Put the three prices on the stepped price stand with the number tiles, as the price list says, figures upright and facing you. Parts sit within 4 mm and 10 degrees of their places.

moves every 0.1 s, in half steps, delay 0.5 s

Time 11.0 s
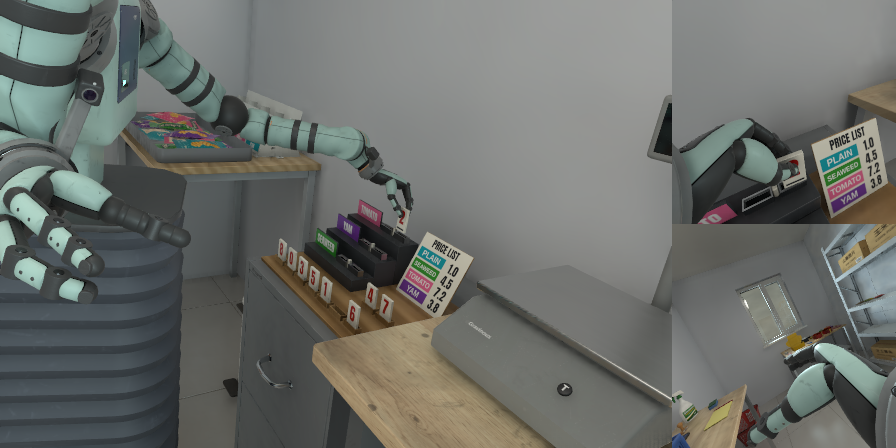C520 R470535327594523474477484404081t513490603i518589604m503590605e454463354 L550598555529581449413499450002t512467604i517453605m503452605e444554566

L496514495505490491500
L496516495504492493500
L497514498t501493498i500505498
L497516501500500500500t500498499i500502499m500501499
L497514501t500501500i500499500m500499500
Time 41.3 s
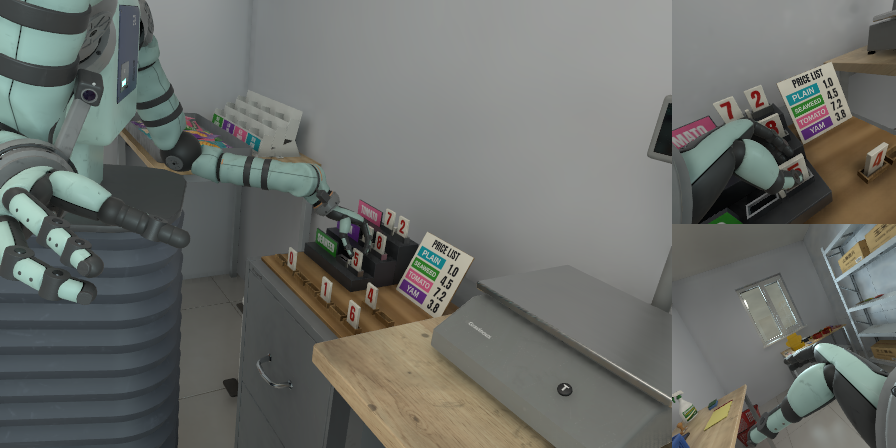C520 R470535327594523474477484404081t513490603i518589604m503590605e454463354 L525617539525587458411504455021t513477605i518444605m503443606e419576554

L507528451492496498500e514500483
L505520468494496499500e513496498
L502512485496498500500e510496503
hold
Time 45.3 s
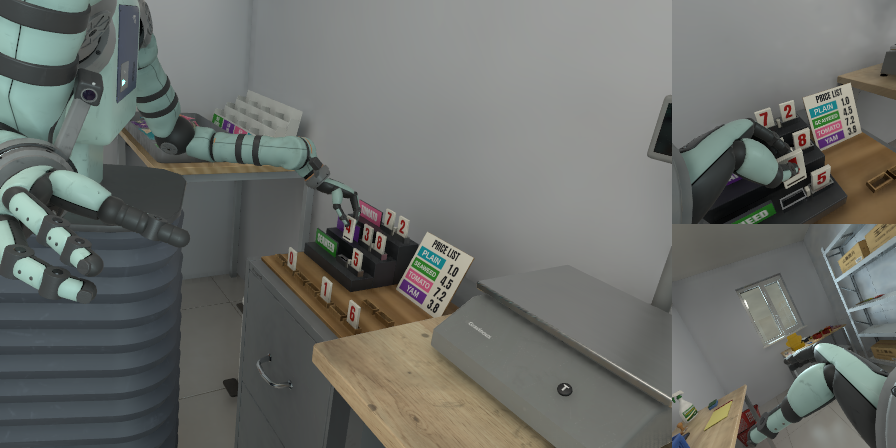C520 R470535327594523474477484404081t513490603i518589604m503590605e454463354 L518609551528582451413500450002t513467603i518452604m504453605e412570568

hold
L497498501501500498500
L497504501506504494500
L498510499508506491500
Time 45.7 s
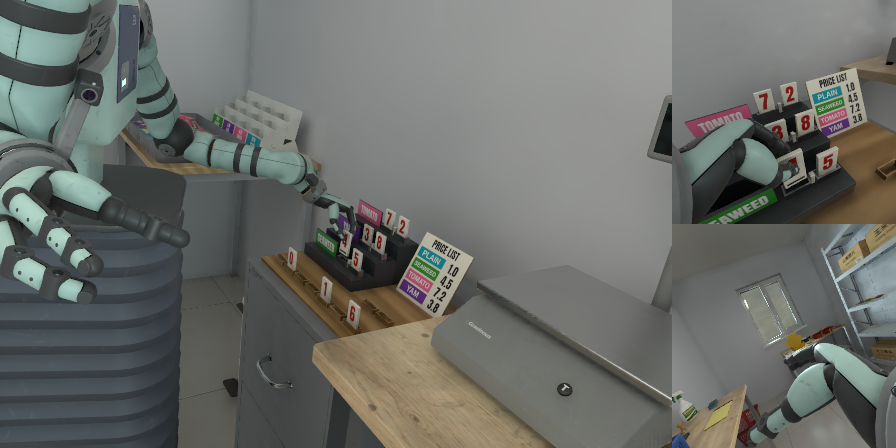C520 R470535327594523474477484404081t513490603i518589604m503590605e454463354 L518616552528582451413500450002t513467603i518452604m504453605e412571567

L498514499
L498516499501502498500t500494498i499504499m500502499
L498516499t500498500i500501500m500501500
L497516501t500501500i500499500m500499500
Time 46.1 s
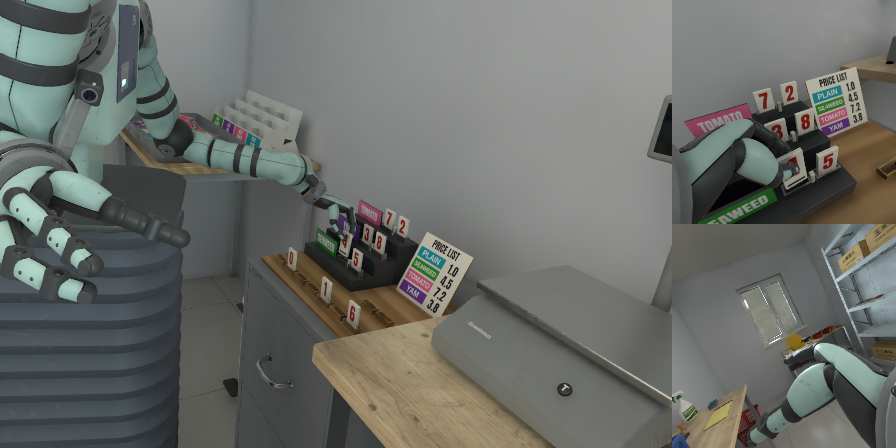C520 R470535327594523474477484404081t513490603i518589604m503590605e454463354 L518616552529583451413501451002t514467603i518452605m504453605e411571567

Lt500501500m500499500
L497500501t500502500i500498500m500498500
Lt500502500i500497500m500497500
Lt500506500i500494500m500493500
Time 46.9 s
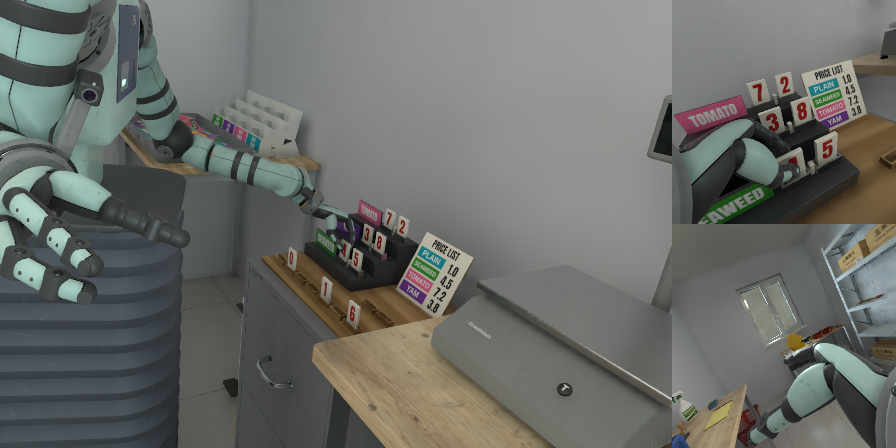C520 R470535327594523474477484404081t513490603i518589604m503590605e454463354 L517622552530583453412506453006t514469604i518450605m504451605e412572566

L497458501t500504501i500497501m500496501
L484440500t500509500i500491500m500491500
L469430498t500513500i500487500m500487500
L447434500t500517500i500483500m500484500
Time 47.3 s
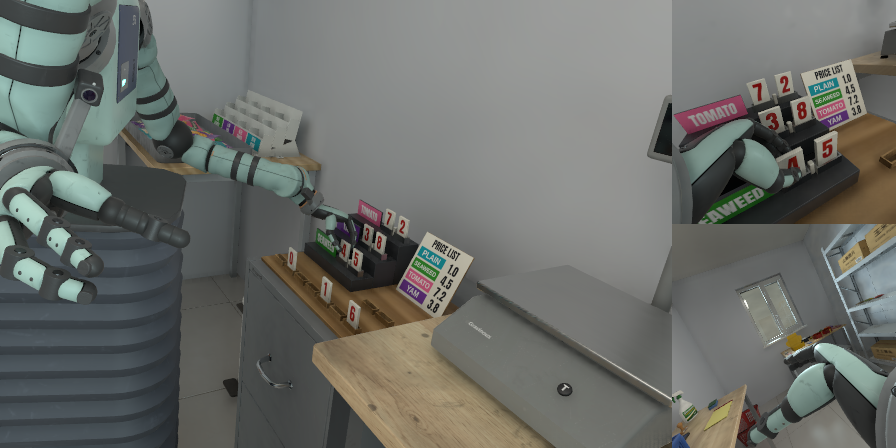C520 R470535327594523474477484404081t513490603i518589604m503590605e454463354 L517622551530583453412506453018t513475604i518445605m504446605e412572566

L429442499t500519500i500482500m500482500
L420450498t500519500i500482500m500482500
L418458499t500516498i500485498m500484499
L423470497t500510498
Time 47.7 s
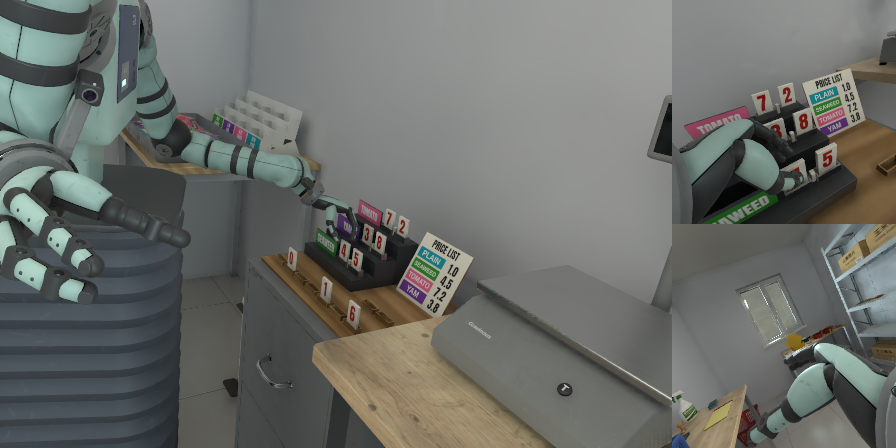C520 R470535327594523474477484404081t513490603i518589604m503590605e454463354 L515612552530583453412506453029t513481605i518440605m504439606e407571569

L433478496
L450486499m500498500
L465492501
L481496501
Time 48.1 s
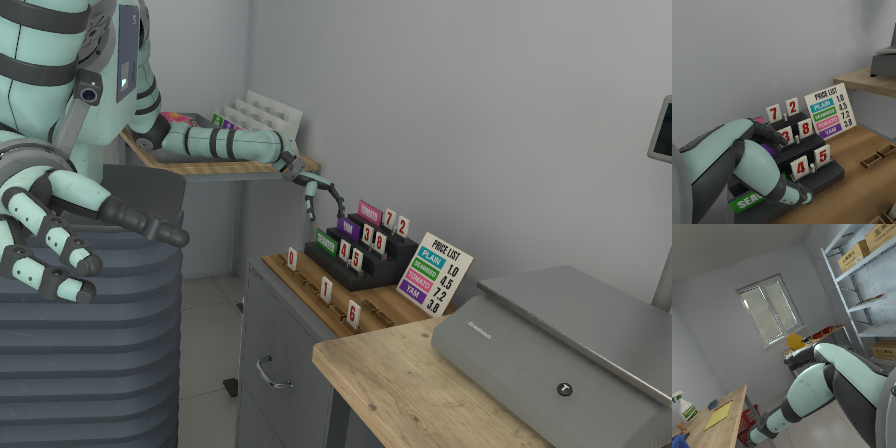C520 R470535327594523474477484404081t513490603i518589604m503590605e454463354 L500601551531583454412506453074t513503605i518417606m504418606e391568573

hold
hold
L500498500
hold
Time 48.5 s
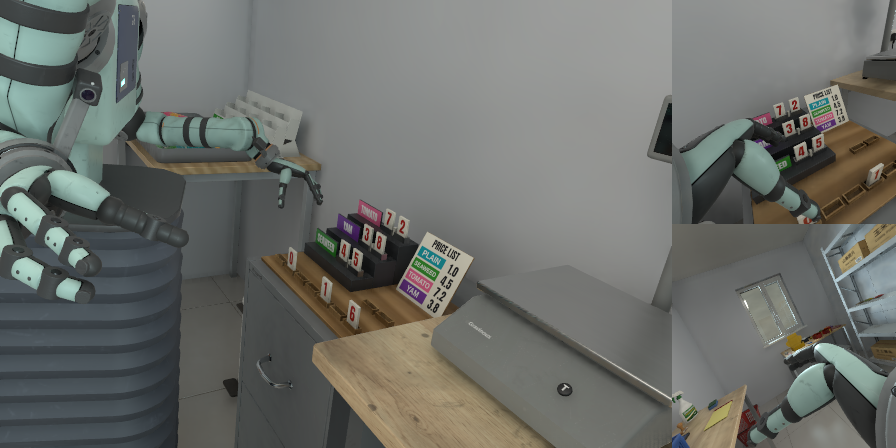C520 R470535327594523474477484404081t513490603i518589604m503590605e454463354 L487597551530583453412506453081t513510603i518415605m504410605e380565574

hold
hold
hold
hold
hold
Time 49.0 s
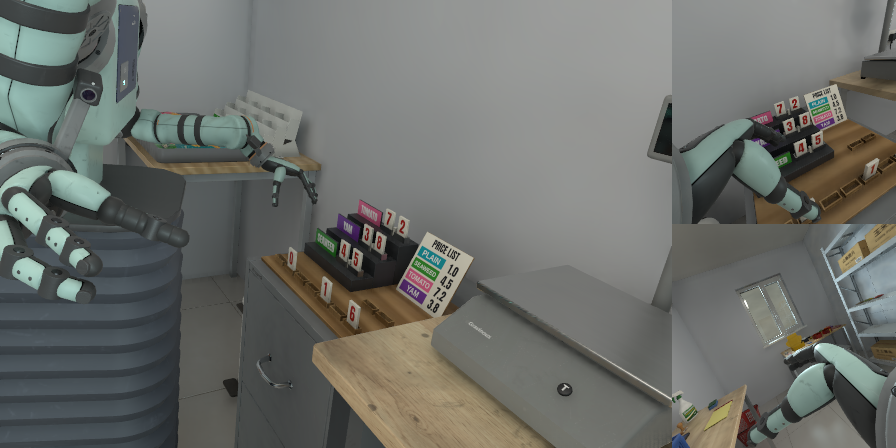C520 R470535327594523474477484404081t513490603i518589604m503590605e454463354 L486596551530583453412506453081t513510603i518414605m504410605e379565574

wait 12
Li500497499
hold
hold
hold
hold
hold
hold
hold
hold
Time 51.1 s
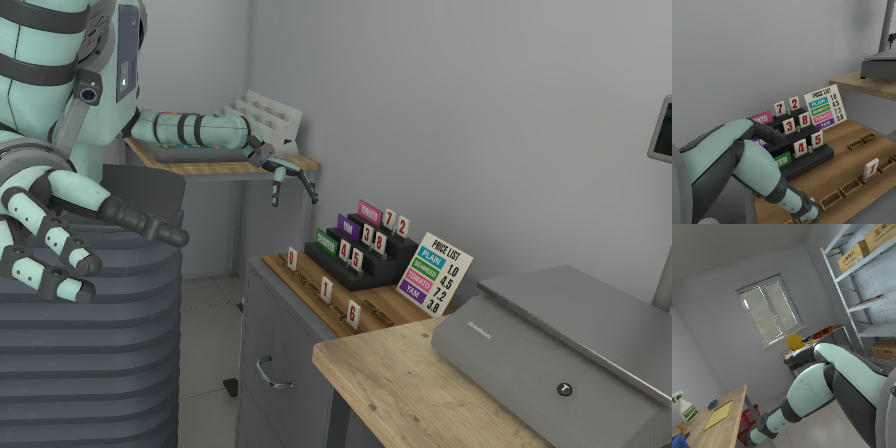C520 R470535327594523474477484404081t513490603i518589604m503590605e454463354 L486596551530583453412506453081t513510603i518412605m504410605e379565574

hold
hold
hold
hold
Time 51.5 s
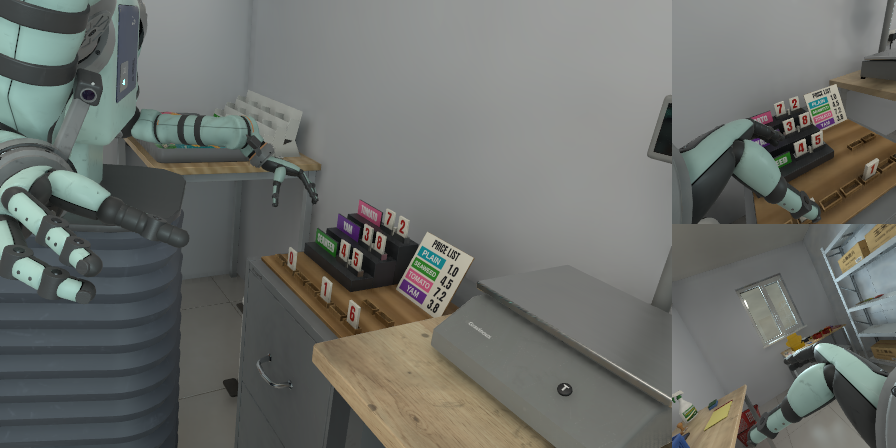C520 R470535327594523474477484404081t513490603i518589604m503590605e454463354 L486596551530583453412506453081t513510603i518412605m504410605e379565574

hold
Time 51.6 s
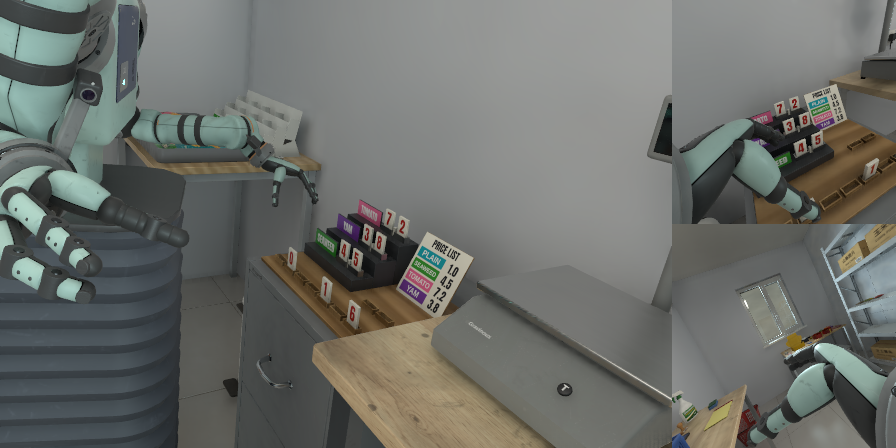C520 R470535327594523474477484404081t513490603i518589604m503590605e454463354 L486596551530583453412506453081t513510603i518412605m504410605e379565574

hold
hold
hold
hold
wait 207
done
